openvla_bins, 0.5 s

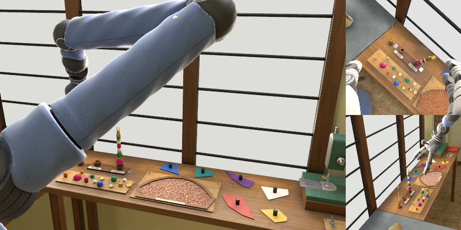R -320 -2 1191, -6 64 77, 92 -26 29, 152, tips 0 -92 177, 15 90 178, -15 90 178. Camera 1493, 1 -94 -33

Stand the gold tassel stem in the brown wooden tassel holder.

130 126 126 128 129 119 255 128 128 128 128 128 128 128 128 128
